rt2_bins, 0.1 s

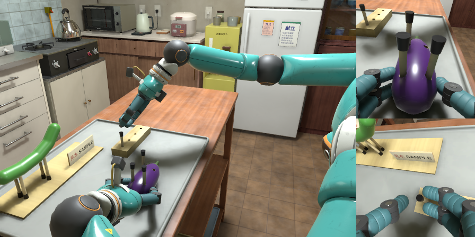R 642 200 107, 31 58 -76, 61 -73 -31, 17, tips 0 -17 145, 12 17 146, -12 16 146. L 462 317 38, 37 -81 -45, -91 -42 1, 45, tips 0 31 145, 12 -31 146, -12 -31 146. Base. Camera 72 643 450, 59 -69 -43, -76 -65 1

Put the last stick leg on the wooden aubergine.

0 128 129 124 128 128 128 221 128 128 128 128 128 128 128 128 128 128 128 128 128 128 128 195 128 128 128 128 128 128 128 128 128 128 128 128
